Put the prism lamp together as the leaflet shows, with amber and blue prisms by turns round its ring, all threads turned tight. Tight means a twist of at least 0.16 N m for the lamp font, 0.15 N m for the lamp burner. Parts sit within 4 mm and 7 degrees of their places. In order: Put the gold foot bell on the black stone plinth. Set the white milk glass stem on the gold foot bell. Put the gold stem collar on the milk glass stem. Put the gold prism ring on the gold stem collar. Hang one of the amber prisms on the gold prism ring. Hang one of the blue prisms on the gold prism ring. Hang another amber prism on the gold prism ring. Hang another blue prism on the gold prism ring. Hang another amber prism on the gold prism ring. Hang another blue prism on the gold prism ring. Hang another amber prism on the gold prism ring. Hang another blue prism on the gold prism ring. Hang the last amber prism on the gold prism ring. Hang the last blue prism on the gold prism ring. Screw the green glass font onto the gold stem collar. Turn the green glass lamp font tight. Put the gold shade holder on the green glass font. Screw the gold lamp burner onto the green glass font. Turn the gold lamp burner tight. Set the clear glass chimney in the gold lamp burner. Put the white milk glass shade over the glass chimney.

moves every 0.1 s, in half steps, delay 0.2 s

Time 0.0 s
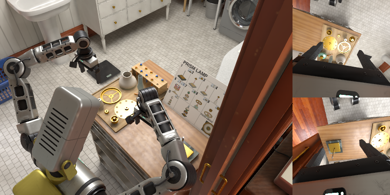C549 R504718391500600500425500566110e527675324 L435709464500600500425500567110e370669435

hold
R500496500 L500496500
R500484500e500484500 L500484500e500484500
R500466500e500466500 L500466500e500466500
R500452500e500454500 L500452500e500454500
R500446500e498452500 L500446500e502452498
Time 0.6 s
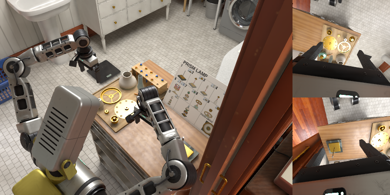C549 R505714391500600500425500566110e527671324 L435705464500600500425500567110e370665435

R500448500e498454500 L500448500e502454498
R500456500e500458500 L500456500e500458500
R500460500e500458500 L500460500e500458500
R500460500e500458500 L500462500e500458500
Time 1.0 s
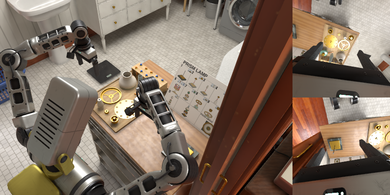C549 R505703391500600500425500566110e527662324 L435694464501600500425500567110e371655435

R500460500e500458500 L500460500e500458500
R500462500e502460500 L500462500e498460502
R500472500e504462500 L500472500e496462502
L500488500
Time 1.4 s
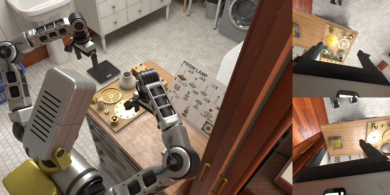C549 R505694391500600500425500566110e527653324 L435685464501600500425500567110e371647435

R500498500
hold
hold
hold
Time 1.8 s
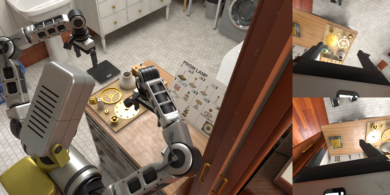C549 R505693391500600500425500566110e527650324 L435684465500600500425500567110e370644435

L500498500 B499500501
B494500509
B483500524
R496498498 L496498498 B471499542
B461498556
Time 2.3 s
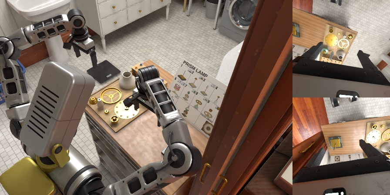C549 R503693392500600500424500565110e526650325 L432684464500600500424500565110e366644432

R494498499 L494498497 B455497564
B453497567
B455497565
B460498558
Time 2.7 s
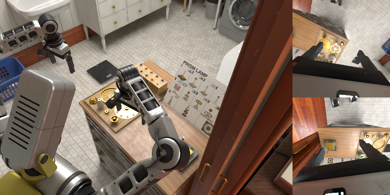C549 R482693392500600500414500551110e515650330 L400684450500600500414500552110e338644406

B469499546
B480499530
R504502504 B492499514
R506502503 L507502505 B506500510
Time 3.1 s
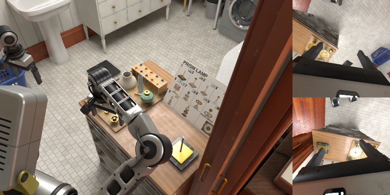C549 R462693387500600500407500537110e507650332 L371684432501600501407501537110e321644383

B519501520
L500502504 B531501536
B542502551
R498500502 L496500502 B551503562
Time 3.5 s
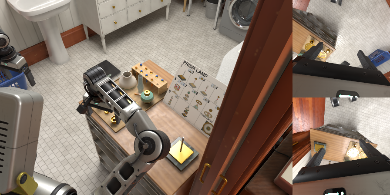C549 R461693394500600500405500532110e507650345 L368684435500600501406500533110e319644384

B556504569
B559504573
R496500500 B560504574
L500500498 B557504570
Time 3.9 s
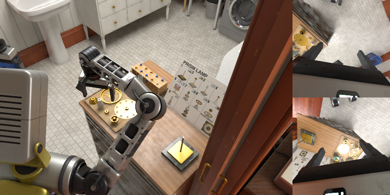C549 R447693430500600500401500512110e504650387 L348684450500600500401500512110e312644389

B552503563
B543502553
R502498496 B533501541
L502498498 B521501527
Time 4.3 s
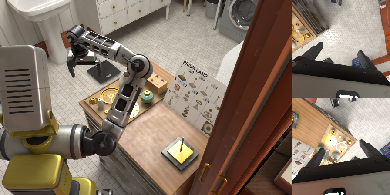C549 R431693456500600500400500494110e493650427 L330684458500600500400500495110e304644392

R504498496
L504498498 B501500498
B499500490
B499500484
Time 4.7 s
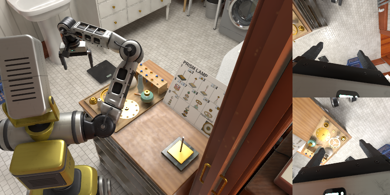C549 R424693464500600500401500488110e490650436 L323684460500600500401500488110e302644393

B499500477
R502500500 L500500502 B499500471
B499500465
B499500458
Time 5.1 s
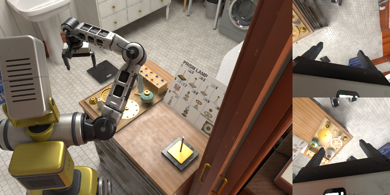C549 R429693462500600500400500493110e494650430 L328684464500600500400500494110e304644399

B498500452
B498500447
L502500500 B498500442
B497500436
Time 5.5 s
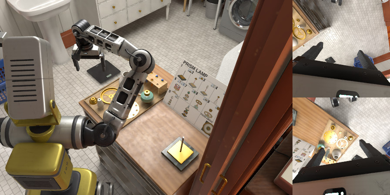C549 R442693458500600500400500506110e503650417 L342684473500600500400500507110e310644412

B497500432
R502500500 B497500428
B497500425
B496501421
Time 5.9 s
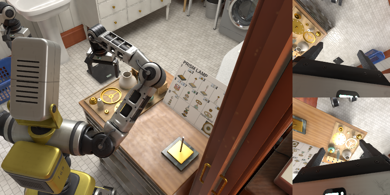C549 R460693449500600500403500525110e511650396 L365684482500600500403500525110e322644430

B496501419
B497500417
B497500415
L502500502 B496500414
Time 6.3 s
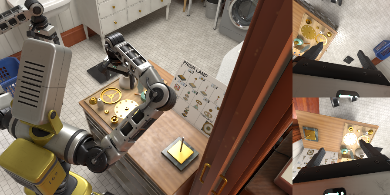C549 R480693431500600500413500550110e516650369 L397684488500600500413500550110e340644447

R500500498 B496500413
B496500413
B496501414
B496501415
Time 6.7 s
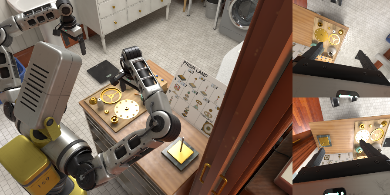C549 R495693408500600500429500570110e514650340 L429684485500600500429500571110e364644460

B497500417
B497500418
B497500421
B497500424
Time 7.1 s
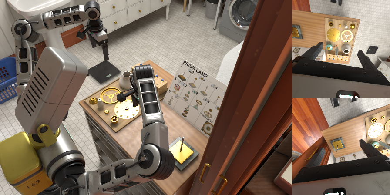C549 R503693384500600500448500586110e504650313 L459684475500600500449500586110e389644466

B497500428
B497500432
R500500502 B497500437
L498500500 B497500441
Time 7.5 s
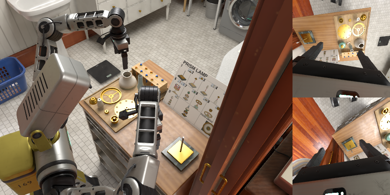C549 R505693365500600500466500594110e491650292 L479684462500600500466500594110e411644467

B497501446
B498501452
B498500458
B499500464
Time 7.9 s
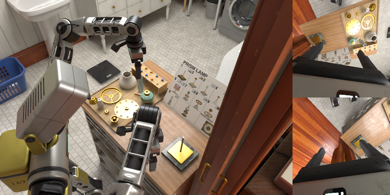C549 R504693347500600500482500598110e478650279 L494684448500600500482500598110e427644464

R500500500 L500500500 B499500470
L498500502 B499500477
B499500484
R500500502 L498500502 B500500490
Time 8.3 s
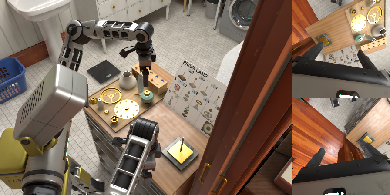C549 R502693337500600500492500600110e470650272 L503684438500600500493500600110e436644462

R500500502
hold
hold
hold
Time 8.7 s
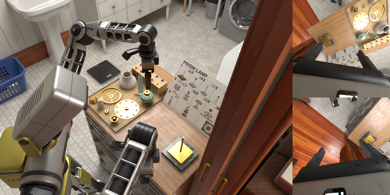C549 R501693335500600500495500600110e469650271 L504684436500600500495500600110e438644461

hold
hold
L500500502
L505500505502500496500
L509498511505500491500
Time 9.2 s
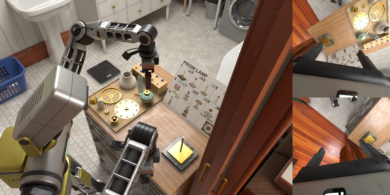C549 R501693335500600500495500600110e469650272 L504684436500600500495500600110e438644461

L514496518508502485500
L521494526512504480500e480492502
L526490533513504474500e474490501
L531484539517506470500e468490502
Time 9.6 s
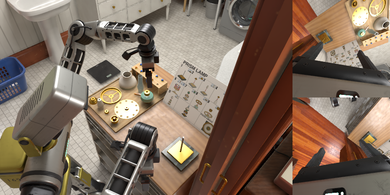C549 R501693335500600500495500600110e469650272 L508683441513599506496494600110e436643462

L534478546522508465500e464494506
L538470552526510461500e461494507
L539464556527512458500e457496509
L539456558529514456500e455498509
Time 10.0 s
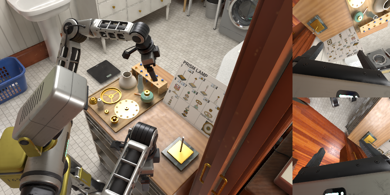C549 R501693335500600500495500600110e469650271 L516678451539590520499479598110e428642463

L537448558533518454500e451498508
L535440556537520453500e449500508
L530436551537522455500e449504510
L523436542539526457500e449508510
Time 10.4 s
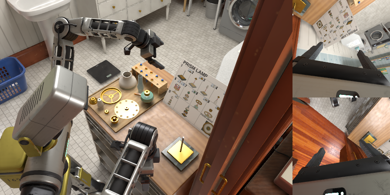C549 R501693335500600500495500600110e469650272 L523668461566569531501459591110e418641465

L516438532539530459500e447510508
L508440519542532461500e447512508
L503446506542536463500e449516510
L495454493544540467500e451518510
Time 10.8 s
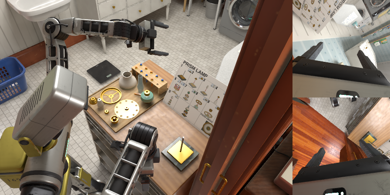C549 R501693335500600500495500600110e469650271 L526655469589536529502434575110e408643467

L486462482551544470500e451522510
L478468470557546471500e453524510
L471478461563548474500
L462488454572548477500
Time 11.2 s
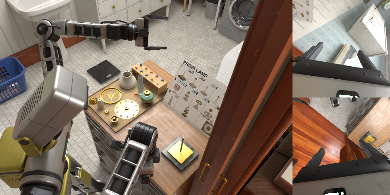C549 R501693335500600500495500600110e469650271 L524646465600506507503411545110e397648469

L456500451582548478500
L450516454590548477500
L445534458594546479500
L439550465596546479500
